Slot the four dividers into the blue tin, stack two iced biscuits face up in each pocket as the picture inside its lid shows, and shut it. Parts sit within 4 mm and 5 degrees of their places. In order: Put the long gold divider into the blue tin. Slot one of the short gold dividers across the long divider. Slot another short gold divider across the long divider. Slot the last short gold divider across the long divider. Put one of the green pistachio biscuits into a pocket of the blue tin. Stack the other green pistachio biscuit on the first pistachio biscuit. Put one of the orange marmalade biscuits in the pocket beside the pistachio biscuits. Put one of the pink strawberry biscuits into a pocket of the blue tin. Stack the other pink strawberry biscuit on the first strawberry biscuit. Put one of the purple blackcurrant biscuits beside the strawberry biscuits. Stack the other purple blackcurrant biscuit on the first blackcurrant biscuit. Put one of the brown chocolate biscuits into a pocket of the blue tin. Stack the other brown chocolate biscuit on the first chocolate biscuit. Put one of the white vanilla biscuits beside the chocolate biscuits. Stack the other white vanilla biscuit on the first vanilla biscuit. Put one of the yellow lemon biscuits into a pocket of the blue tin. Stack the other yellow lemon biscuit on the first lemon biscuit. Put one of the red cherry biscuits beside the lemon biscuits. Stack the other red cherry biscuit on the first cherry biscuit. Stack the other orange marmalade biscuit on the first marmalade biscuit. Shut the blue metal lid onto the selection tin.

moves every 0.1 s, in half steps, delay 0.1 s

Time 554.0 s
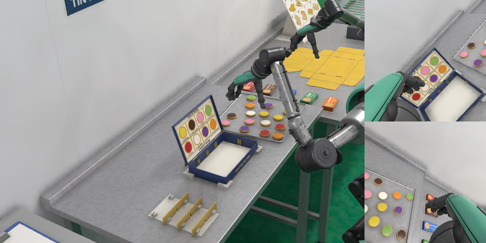C530 R612695710500600500430500572096t515488623i521606624m504606625r487607622l472604602e689688739 L545697620501600500570499429096t515512623i521394624m504394625r487393622l472396602e588712554

hold
R502492499e508480499 L502492499
R503474497e525446497 L503476497e498486505
R503456497501500502500e533420491 L503458497501500502500e498470507
R503450497e532416489 L503450497e500460504
R502458499e526430490 L502458499e501460502
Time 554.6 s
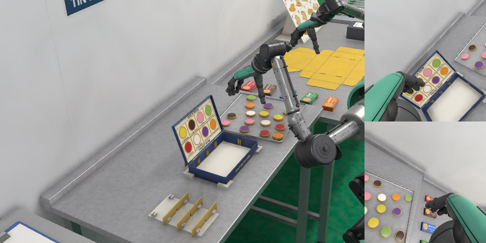C530 R612689710500600501430500572096t515488623i521606624m504606625r487607622l472604602e692678738 L545691619500600500570500429096t515512623i521394624m504394625r487393622l472396602e588708555

R499474503e519448493 L499474503e500474506
R496490506e514468497 L495490504499500498500e497490510
L495500504
hold
R500496500500500500500
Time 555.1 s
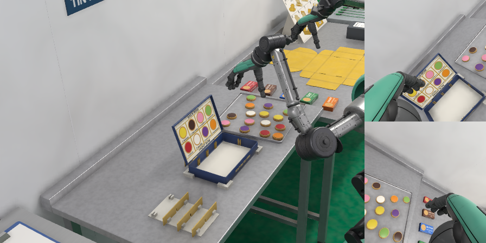C530 R612685711500600500430500572096t515488623i521606624m504606625r487607622l472604602e697666736 L545687620501600500570499428096t515512623i521394624m504394625r487393622l472396602e588703556

hold
hold
B500504502
R500500500 B501512505
B502521508
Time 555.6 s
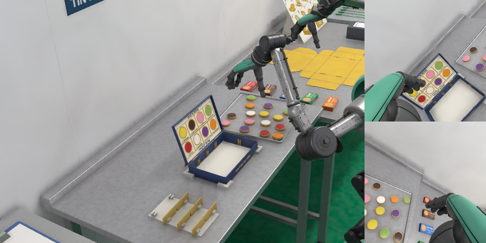C530 R612684710500600500430500571096t515488623i521606624m504606625r487607622l472604602e697666736 L545686619501600500570499429096t515512623i521394624m504394625r487393622l472396602e587702556

B502529512
B503537515
B503544518
B503549520
B503554522
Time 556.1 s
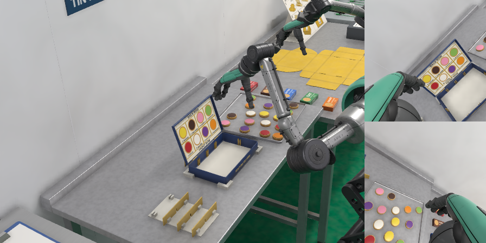C530 R593684693500600500426500568096t515488623i521606624m504606625r487607622l472604602e679666725 L531686599501600500574499433096t515512623i521394624m504394625r487393622l472396602e578702540

B504558523
B504560524
B504560524
B504560524
B504558523
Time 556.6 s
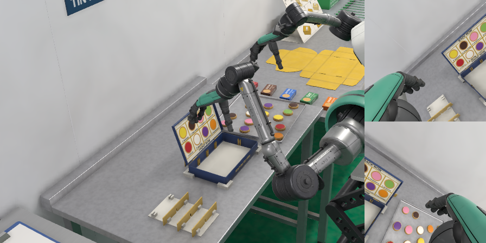C530 R565685664500600500421500561096t515488623i521606624m504606625r487607622l472604602e649666704 L511687565501600500579499439096t515512623i521394624m504394625r487393622l472396602e564702511

B504555522
B504550521
B503544518
B503537515
B502530512
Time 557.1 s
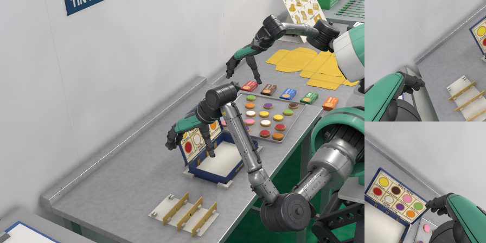C530 R542685636501600501417500555096t515488623i521606624m504606625r487607622l472604602e622666682 L496687533501600500584499445096t515512623i521394624m504394625r487393622l472396602e552702483

B502521509
B501512505
hold
hold
hold
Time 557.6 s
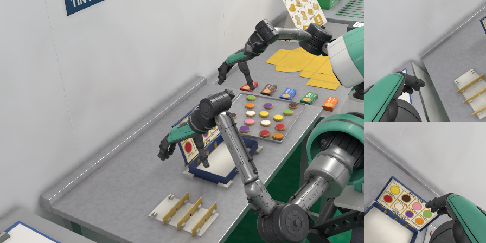C530 R536684628500600501415500553096t515488623i521606624m504606625r487607622l472604602e613666673 L492687524501600500585499447096t515512623i521394624m504394625r487393622l472396602e549702473

hold
hold
hold
hold
hold
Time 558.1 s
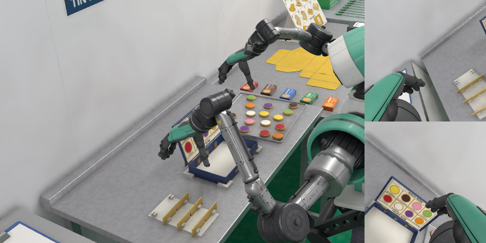C530 R536684628500600500415500553096t515488623i521606624m504606625r487607622l472604602e613666674 L493686524501600500585499447096t515512623i521394624m504394625r487393622l472396602e549702473

hold
hold
hold
hold
Ri501500500m501500500r500484501l500495502
Ri502500500r500456492l502471507
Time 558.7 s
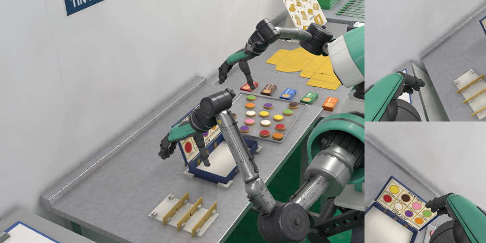C530 R537684629500600500415500553096t515488623i521606624m504606625r487607622l472604602e613666674 L493686525501600500585499447096t515512623i521394624m504394625r487393622l472396602e549702473

Ri502500500m502500500r502438465l506442491
Rr503453448l507442463
Rr502479458l505468455
Rl501493468
Rl500500490
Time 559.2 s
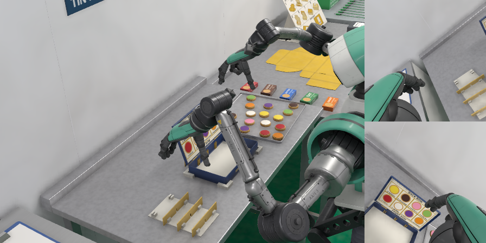C530 R537684629500600500415500553096t515488623i523606624m506606625r490540574l479538573e613666674 L493686525501600500585499447096t515512623i521394624m504394625r487393622l472396602e549702473

Rr500500498l501500498
Rr500500498l501500498e506488500
Re513478499
Rt500501500i500497501m500499500r500501498l500501498e520472501
R503508514t500506501i500490501m500493500r500501498
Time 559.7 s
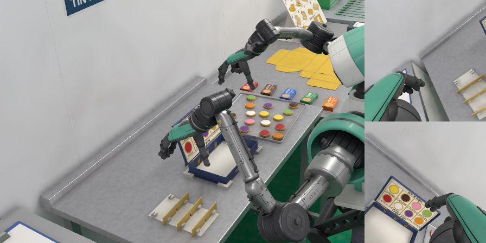C530 R537684629500600500415500553096t515488623i523606624m506606625r490539568l479538561e614664674 L493686525501600500585499447096t515512623i521394624m504394625r487393622l472396602e549702473

R506518532498500501500t500512501i500486501m500488500
R511536556496498501500t500514501i501488500m500488500
R514550574495498504500t500511501i501489500m500488500
R517556588495498504500t500509500i500489500m500488500
R518558590493498505500t500508500i500489500m500488500
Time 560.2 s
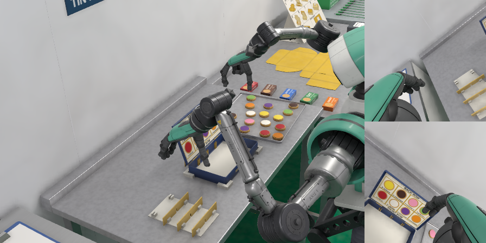C530 R538690637499600499415500553076t515501624i524590625m506594625r490540566l479539560e623668681 L493686525501600500585499447096t515512623i521394624m504394625r487393622l472396602e549702473

R516560590491496506500t500509500i500489500m500488500
R512560590492496507500t500510500i500488500m500488500
R508560591488496509500t500510500i500487500m500488500
R504560593485496510500t500510500i500488500m500488500
R498560593480494514500t500510500i500494500m500489500
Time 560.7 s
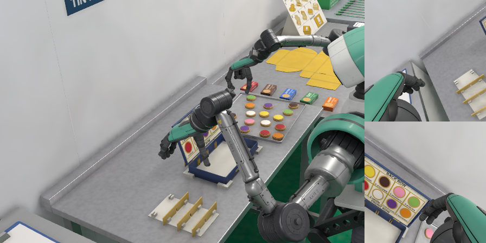C530 R541707662493599490413499550040t515516625i524570626m506573625r490540566l479539560e641681691 L493686525501600500585499447096t515512623i521394624m504394625r487393622l472396602e549702473

R488560589477490518500t500511500i500496500m500495500
R474564581478490520500t500502499i500497499l500500499
R461572571479492517500t501510497i499493498m500494498r500500498l500500498
R451578560482494514500t500503500i500499500m500498500r500501500l500499500
R444580550485496512500t500505499i500499500m500498499
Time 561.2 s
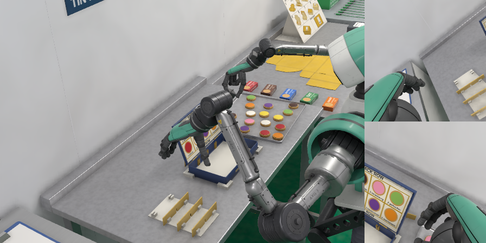C530 R536724683482594470410496543018t515528624i524560625m506562625r490540566l479539559e652693693 L493686525501600500585499447096t515512623i521394624m504394625r487393622l472396602e549702473

R441580542489496511500t500511497i499496499m500496498r500501498l500500498
R440582539490498508500t499501500i500502500m500501500r500499500l500501500
R439580535492498507500t500501500i500501500m500499500r500499500
R442576532494498507500t500494502i501505501m500504502l501500501
R451562523495498504500i500502501m500502501r500500501
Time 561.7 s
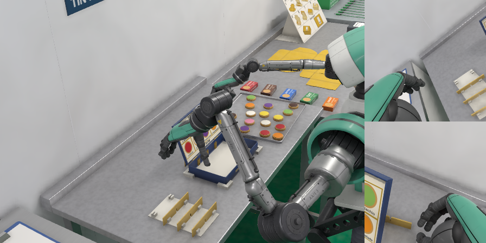C530 R521745695476588460409494540009t515535623i523560625m506560624r490540565l478539559e639704690 L493686525501600500585499447096t515512623i521394624m504394625r487393622l472396602e549702473

R463540510497500503500e453536473
R477524502e470550473
R492514501498502501500e486540482
Re497518493
hold
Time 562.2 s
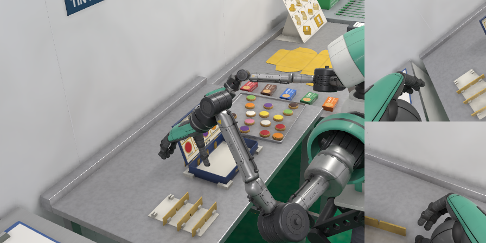C530 R513755698474586457409493540015t515532624i523562626m506561625r490540566l479539559e628714684 L493686525501600500585499447096t515512623i521394624m504394625r487393622l472396602e549702473

hold
hold
R491506488
R485512478500502500500
R481516469
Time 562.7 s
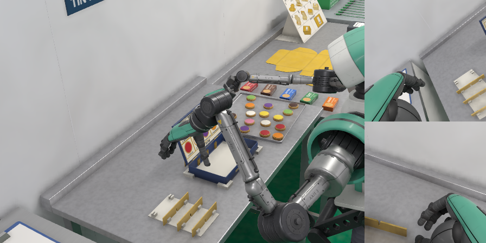C530 R512756697474586457409493541015t515532624i523562626m506561625r490540566l479539559e628715683 L493686525501600500585499447096t515512623i521394624m504394625r487393622l472396602e549702473

R482516466
R482518464500498500500
R484518464501494502500
R485518463
R486518465500498500500
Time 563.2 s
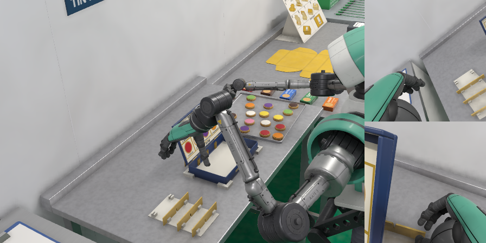C530 R508761688474586456408492539015t515532624i523562626m506561625r490540566l479539559e625717681 L493686525501600500585499447096t515512623i521394624m504394625r487393622l472396602e549702473

R486516465
R488514468t500501501i500496500m500497500
R490508480t500504501i500494500m500495500
R496504491i500494499
R499502498t500506500i500493500m500495500
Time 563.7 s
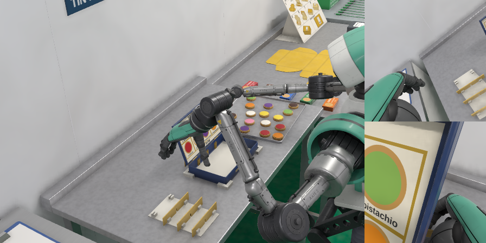C530 R504764681475586456408493539009t515534625i523557626m506558625r490540566l479539559e623719679 L493686525501600500585499447096t515512623i521394624m504394625r487393622l472396602e549702473

Rt500506500i500494500m500495500
Rt500506500m500495500
Rt500504498m500499499
Rt500510496i499495498m500498498r500501498l500500499
Rt501515493i498492496m500495496r500500497l500500497
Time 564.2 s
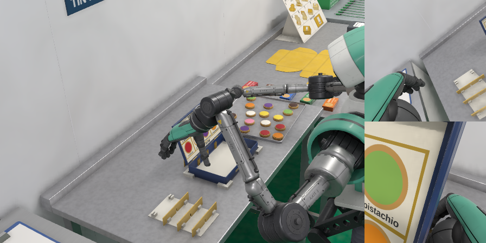C530 R505764681475586456408492539000t516538625i524553626m506553625r490540566l479539559e623719679 L493686525501600500585499447096t515512623i521394624m504394625r487393622l472396602e549702473

R499496498t501516494i498492496r500500497
R500478500t501516494i498491496m499494497r500500497l501501497
R505456507r500500497
R524450529500504500500r500500497l501501498
R546458553500506500500i497492497r500500497l500500498
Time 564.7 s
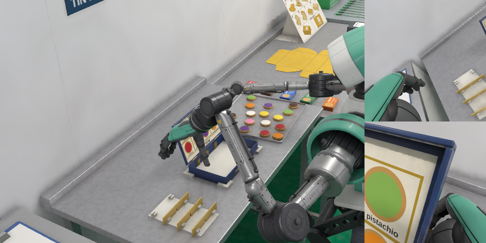C530 R505759682474586456408492539000t515539624i525551625m506553624r490540561l479540555e623717680 L493686525501600500585499447096t515512623i521394624m504394625r487393622l472396602e549702473

R564468569500512500500
R570474575498518501500t502516494r500501497l500500498
R575476576498524501500
R576476573500528500500
R580478572500530500500r499501499l500501499
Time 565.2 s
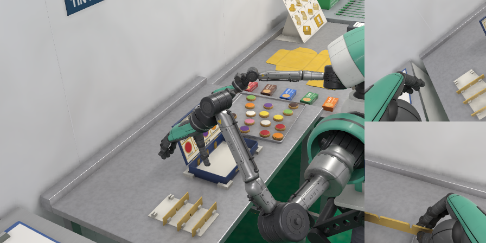C530 R522751700468586461416492553000t515539624i524552626m506553624r490541557l479540552e640713688 L493686525501600500585499447096t515512623i521394624m504394625r487393622l472396602e549702473

R580478572500530500500
R582480571499524498500
R581482569499518498500r500502499l500501499
R578484566500512500500
R574486561500508500500
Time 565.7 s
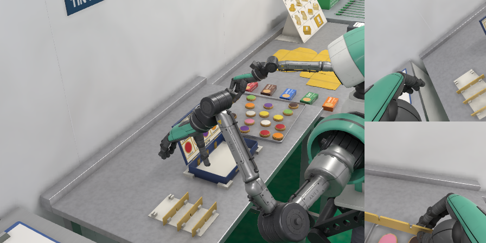C530 R543746719460586469430492571000t515539624i524552626m506553624r490543556l478542551e659708692 L493686525501600500585499447096t515512623i521394624m504394625r487393622l472396602e549702473

R560488549
R542492535500502500500
R522496517
hold
hold
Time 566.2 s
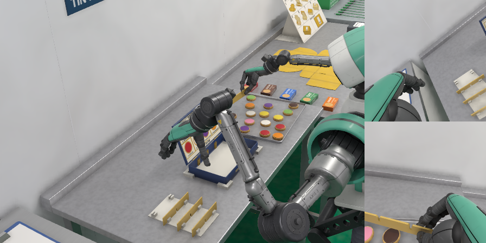C530 R554744729459586471432492573000t515539624i524552626m506553624r490543556l478542551e669704691 L493686525501600500585499447096t515512623i521394624m504394625r487393622l472396602e549702473

hold
R500500500
hold
Lr500502500
Li501500500m501500500r500520501l501508504
Li502500500m502500500r501551487l503537506
Li502500500r502562457l507561486
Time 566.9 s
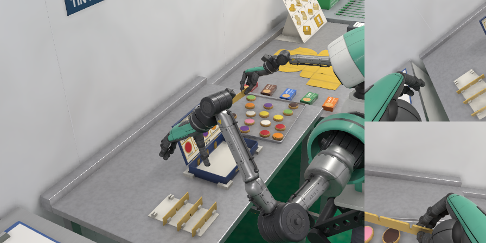C530 R554744729459586471432492573000t515539624i524552626m506553624r490543556l478542551e669704691 L493686525501600500585499447096t515512623i522395624m505394625r487407623l472401605e549702473

Lr502541448l506553460
Rt503515495i498490496m500494498 Lr502515463l505526456
Lr501501487l500504474
Ll500500492
R504498499 L501502504t500498501i500506501m500503500r500499496l500499495
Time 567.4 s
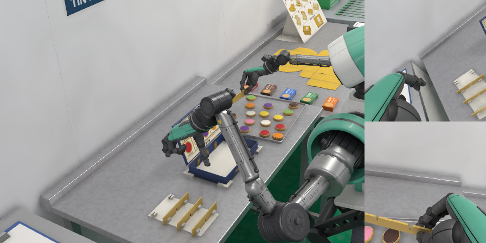C530 R554744729459586471432492573000t515539624i525551625m506553625r490543556l478542551e669704691 L493686525501600500585499447096t515512623i523394624m506394625r490460570l479461564e549702473

R518496485498498501500 L506510521t500492501i500511501m500508500e508498493
R535494469497494499500 L515522544502500499500t500489501i501514501m500512500r500500497e508500493
R555492448497492499500 L524534568504500500500t500488501i501512500m500512500e504506499
R562494428497492499500 L527546586506500500500t500488500i500511500m500512500
R554500412496492500500 L528548594506500500500t500488500i500511500m500512500
